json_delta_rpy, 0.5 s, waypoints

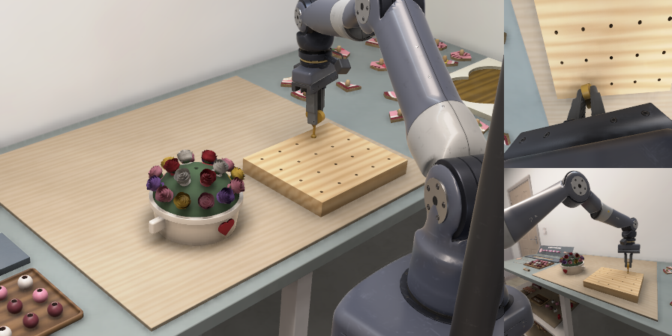R 615 -275 90, -8 -2 -100, -20 98 0, 12. Base. Camera -461 935 881, 63 -60 -50, -68 -74 3

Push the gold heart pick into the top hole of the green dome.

{"arm": {"position": {"x": -0.5, "y": 0.4, "z": 14.6}, "rotation": {"roll": 0.0, "pitch": 0.0, "yaw": 0.1}, "grip": 0.06}}
